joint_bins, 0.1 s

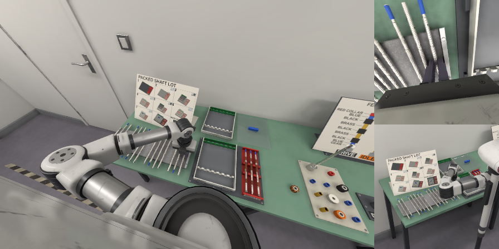R joints -87 89 105 133 101 80 -47, 557 125 829, 0 0 -100, 1 -100 0, 9. Torso joints 657. Base. Head 16 49. Camera 245 22 1446, 64 18 -75, 28 -96 0

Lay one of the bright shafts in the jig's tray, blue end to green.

131 130 122 131 123 131 123 0 128 128 128 128 128 128
